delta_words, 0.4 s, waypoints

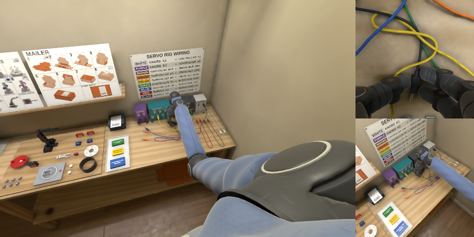R -22 921 863, 0 100 1, -98 0 -20, 11, tips 0 -17 176, 15 16 178, -15 16 178. Base. Head -34 45. Camera 943, 0 71 70, 100 0 0

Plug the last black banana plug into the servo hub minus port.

R up 2 away 1 cw 2 open 10t500494500i500504500m500505500 B500500499 E501500
